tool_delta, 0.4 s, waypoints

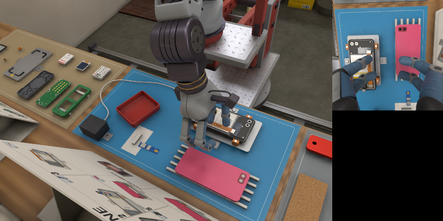R 42 537 376, 23 96 -14, -53 0 -85, 55, tips 18 -41 143, 18 31 131, -18 32 132, -18 -32 132. Camera 1404, -9 76 65, 99 12 0

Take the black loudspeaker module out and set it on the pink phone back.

R482465495500512500486t500509495i500493499m500495497r500505497
